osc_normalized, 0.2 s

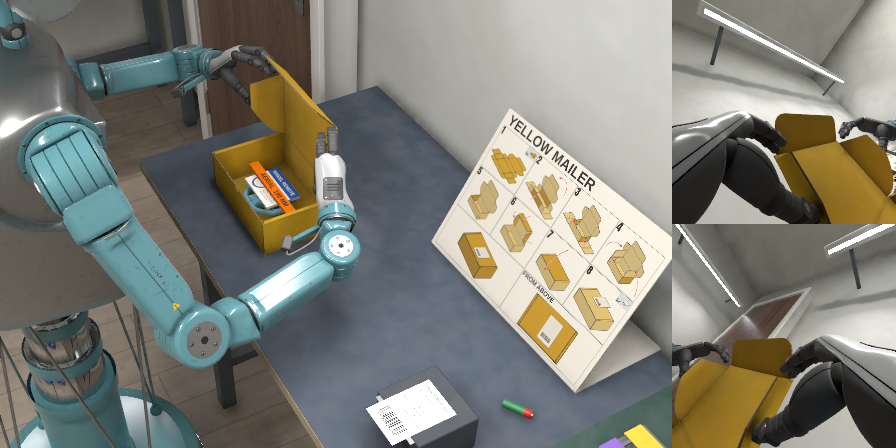R 515 -108 195, 39 85 -34, 20 28 94, 73, tips 15 4 126, 21 90 126, 4 93 126. L 522 164 194, 36 -87 -34, -19 29 -94, 82, tips 17 2 125, 21 -95 125, 5 -95 125. Base. Camera -108 -1278 1214, 36 66 -66, 87 -48 0

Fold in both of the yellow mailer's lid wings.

[0.041, -0.078, 0.042, 0.112, -0.010, 0.067, -0.57, -0.003, -0.061, -0.007, 0.002, 0.045, -0.008, 0.000, 0.022, 0.000, 0.039, 0.084, 0.040, -0.107, -0.009, -0.072, -0.70, -0.010, -0.003, -0.001, 0.000, 0.000, 0.000, 0.000, 0.000, 0.000, 0.000, 0.000, 0.000]
